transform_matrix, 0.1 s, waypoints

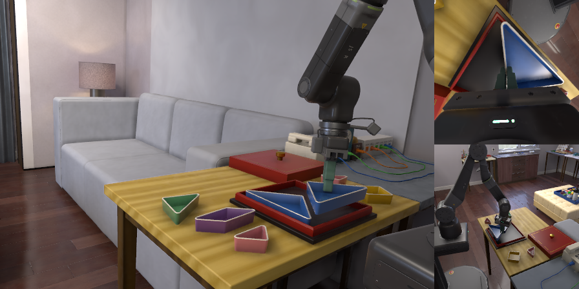R 421 -45 871, -9 6 -99, -83 55 11, 2. Base. Camera -138 549 1114, 87 -45 -20, -45 -89 6
matrix: -0.555 -0.827 -0.088 0.421 -0.832 0.552 0.062 -0.045 -0.002 0.108 -0.994 0.871; gripper: 0.002
base: 0.000 0.000 0.000

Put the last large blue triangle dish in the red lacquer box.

matrix: -0.544 -0.834 -0.094 0.421 -0.839 0.541 0.059 -0.045 0.002 0.111 -0.994 0.855; gripper: 0.000
base: 0.000 -0.001 -0.001
